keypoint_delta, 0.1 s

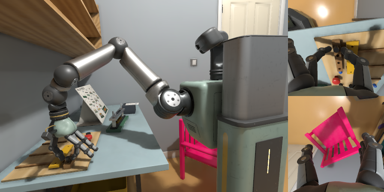R 626 204 1188, 0 100 0, -96 0 -27, 126, tips 0 -75 145, 23 74 147, 0 74 147, -23 74 147. L -302 288 499, 5 100 -1, -100 5 6, 24, tips 0 22 145, 23 -102 129, 0 -20 147, -23 -101 131. Base. Camera 338, -1 15 99, 100 6 0

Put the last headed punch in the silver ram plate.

R500500500500500500500500500 L500500500505500500495500500t500496500i500500500m500505500r500497497
